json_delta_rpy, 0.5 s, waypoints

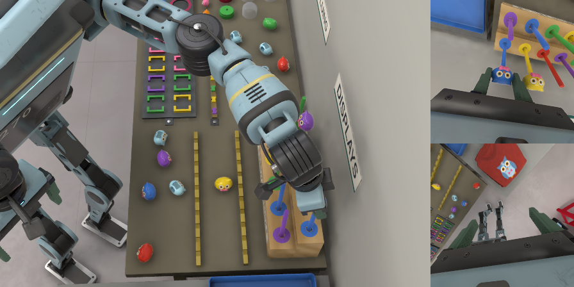R 370 -223 397, 0 0 -100, 0 -100 0, 110. L 732 165 230, 29 21 -93, -58 81 0, 43. Camera 810 -339 1206, -29 44 -85, 83 56 0

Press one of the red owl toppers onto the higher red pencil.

{"right": {"position": {"x": 0.0, "y": -0.1, "z": -0.1}, "rotation": {"roll": 0.0, "pitch": 0.0, "yaw": -0.1}}, "left": {"position": {"x": -16.8, "y": -12.9, "z": 2.5}, "rotation": {"roll": -0.4, "pitch": 0.0, "yaw": 0.0}, "grip": 0.50}}
